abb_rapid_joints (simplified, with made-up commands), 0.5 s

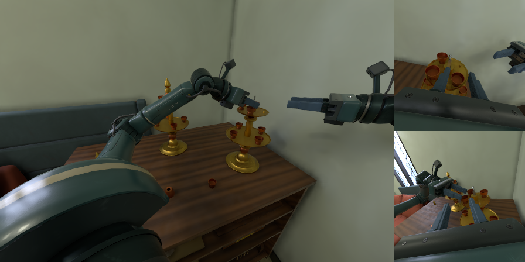R joints 93 2 -74 45 -24 57 -70, 562 167 341, -13 99 -8, 99 13 0, 44. L joints 69 69 -38 112 -105 58 20, 551 295 314, 86 -34 -39, -36 -93 1, 43. Torso joints 268. Base. Head 49 27. Camera 90 69 445, 59 67 -46, 75 -66 0
T_ROB_R: MoveAbsJ [93.4,2.0,-73.7,45.1,-24.0,57.4,-70.2], v10, fine, tool0;
T_ROB_R: g_MoveTo 44.2;
T_ROB_L: MoveAbsJ [68.6,69.5,-38.0,112.0,-105.5,58.0,19.6], v10, fine, tool0;
T_ROB_L: g_MoveTo 43.1;
Set_torso [268.2];
Set_base [0.0,0.0,0.0];
Set_head [48.6,27.4];

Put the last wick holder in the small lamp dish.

T_ROB_L: MoveAbsJ [68.9,74.5,-34.1,109.2,-81.6,67.7,-0.6], v150, fine, tool0;
T_ROB_L: g_MoveTo 50.8;
